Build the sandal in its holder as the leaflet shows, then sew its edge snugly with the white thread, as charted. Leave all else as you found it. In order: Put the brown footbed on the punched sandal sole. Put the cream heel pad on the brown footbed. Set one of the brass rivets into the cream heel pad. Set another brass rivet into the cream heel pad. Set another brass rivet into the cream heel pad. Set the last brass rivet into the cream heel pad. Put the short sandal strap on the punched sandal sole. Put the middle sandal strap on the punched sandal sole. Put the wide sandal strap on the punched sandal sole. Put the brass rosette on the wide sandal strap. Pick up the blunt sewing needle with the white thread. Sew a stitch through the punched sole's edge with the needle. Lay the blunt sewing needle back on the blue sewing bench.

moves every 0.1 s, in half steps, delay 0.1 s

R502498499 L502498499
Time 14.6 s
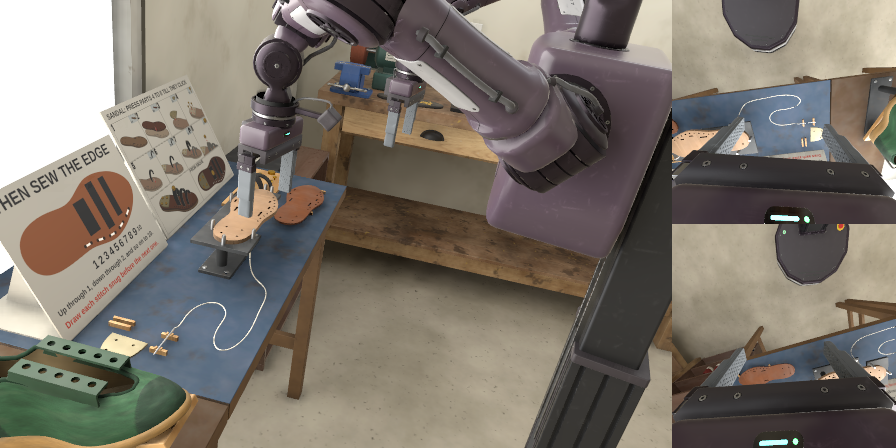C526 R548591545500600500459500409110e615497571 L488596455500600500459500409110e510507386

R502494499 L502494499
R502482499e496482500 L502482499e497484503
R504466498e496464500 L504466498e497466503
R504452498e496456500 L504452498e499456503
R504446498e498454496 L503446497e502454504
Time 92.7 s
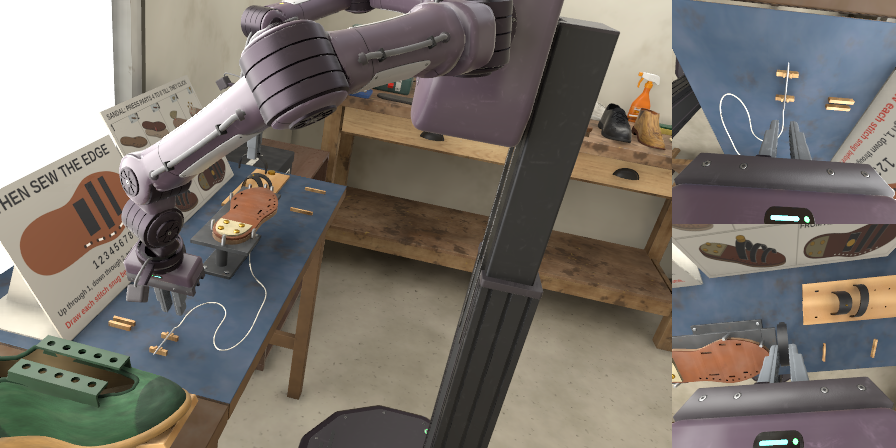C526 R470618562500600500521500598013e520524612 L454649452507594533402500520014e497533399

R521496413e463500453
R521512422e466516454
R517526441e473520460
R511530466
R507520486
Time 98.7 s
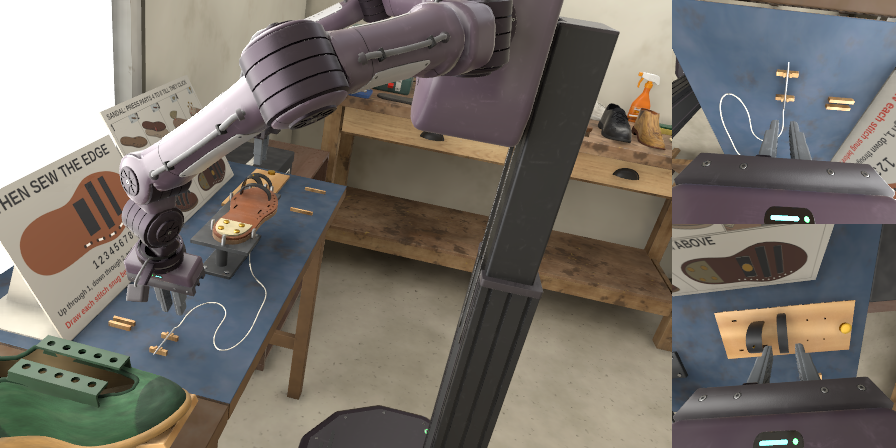C526 R470640612500600500521500598031e532529622 L454649452507594533402500520014e497533399

hold
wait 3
R501518497
R501536497e481514482
R501538497
R501530497
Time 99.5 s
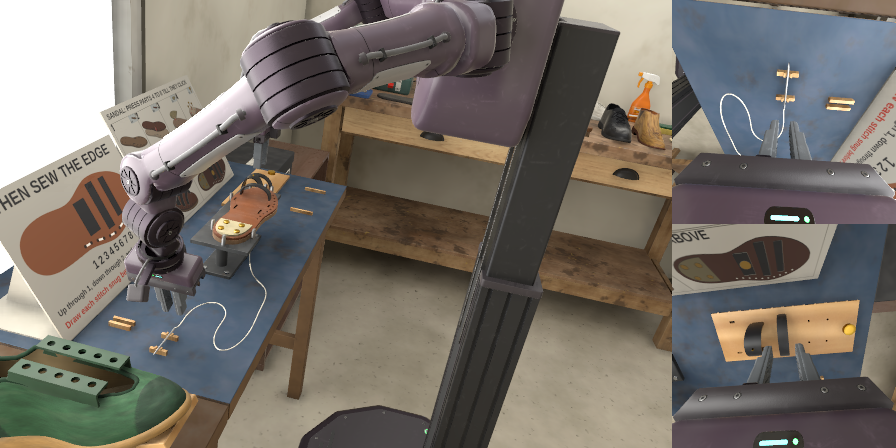C526 R470644612500600500521500598031e530530620 L454649452507594533402500520014e497533399

R504524498
R503520501
R503512501
hold
hold
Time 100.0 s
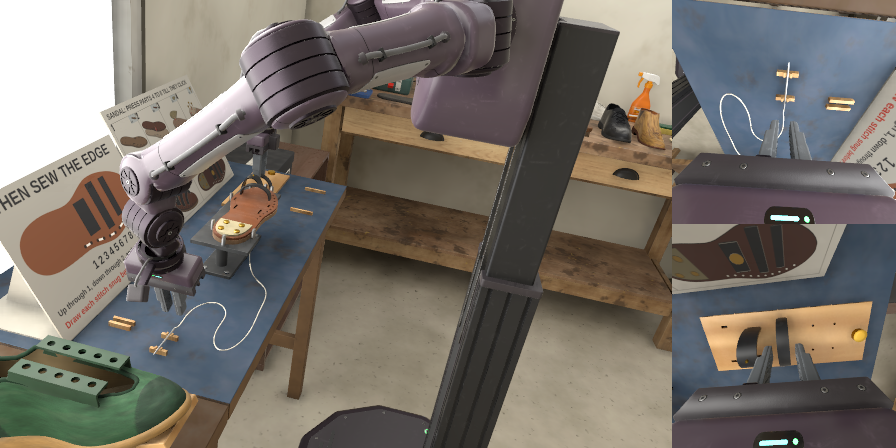C526 R469651612500600500521500598031e528534618 L454649452507594533402500520014e498533399

R502498499500500500477
hold
hold
hold
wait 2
R502494499
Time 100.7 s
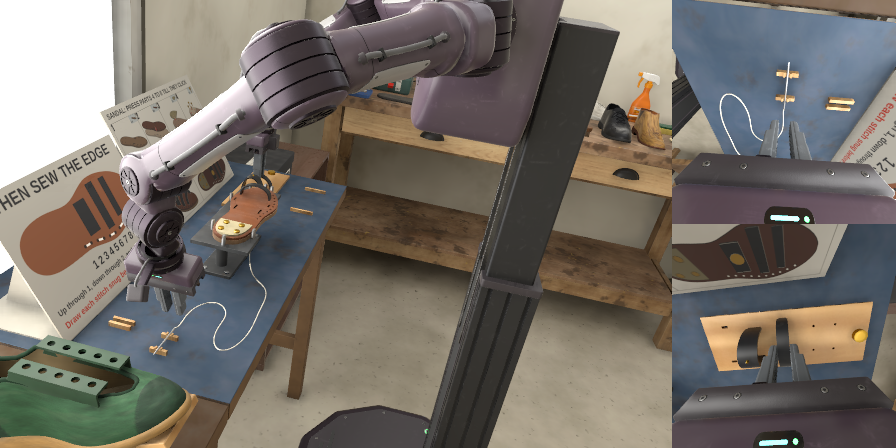C526 R469651612500600500521500598016e528534618 L454649452507594533402500520014e497533399

R502476499
R503452497
R504428489
R506412480
R506408466
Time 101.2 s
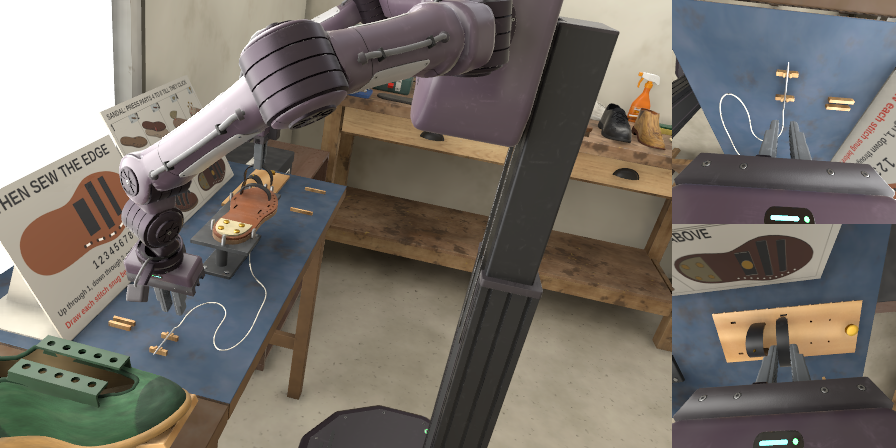C526 R469641611500600500521500598016e531529621 L454649452507594533402500520014e497533399

R504410452
R506418438
R507424429
R508434421e480470485
R509442414e473472480
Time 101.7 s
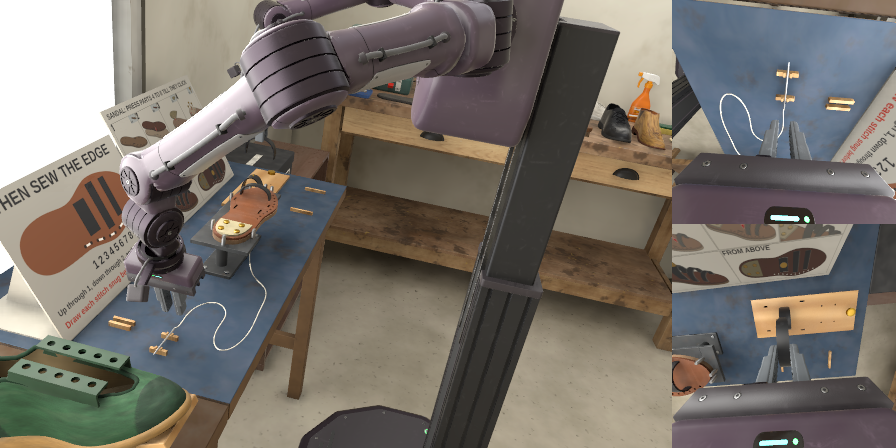C526 R470618596500600500521500598016e533519623 L454649452507594533402500520014e497533399

R508450408e464464470
R508458404e460466466
R508468404e456466458
R509476401e455474455
R508486399e453486451
